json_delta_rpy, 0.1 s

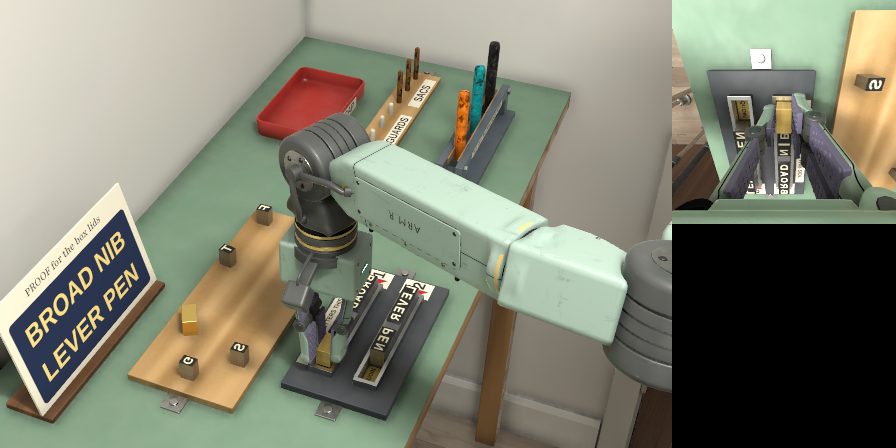R 669 20 848, 0 0 -100, 88 -48 0, 16. Base. Camera 753 871 1685, -9 -78 -62, -99 10 1

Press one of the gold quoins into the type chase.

{"arm": {"position": {"x": -0.3, "y": 0.1, "z": -1.7}, "grip": 0.07}}
